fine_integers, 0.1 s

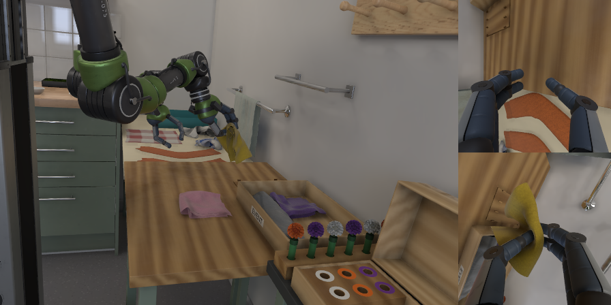R 491 170 207, 76 29 -58, 38 54 75, 0, tips 0 -7 143, 12 9 145, -12 8 145. L 339 403 98, 54 -36 -76, -81 0 -58, 36, tips 0 27 146, 12 -26 147, -12 -26 147. Camera 199 -919 455, 25 93 -28, 97 -23 10
49118,17023,20693,9405,21337,8362,0,0,-726,14265,1152,941,14484,-1151,812,14498,33899,40257,9807,-18466,20864,-9968,3551,0,2695,14581,1152,-2568,14688,-1151,-2563,14673

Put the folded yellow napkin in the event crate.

50215,15389,21103,7542,21758,7041,0,0,305,13767,1151,59,14096,-1151,-154,14081,33861,39688,9819,-18474,20855,-9974,3567,0,2619,14573,1151,-2583,14683,-1152,-2534,14666
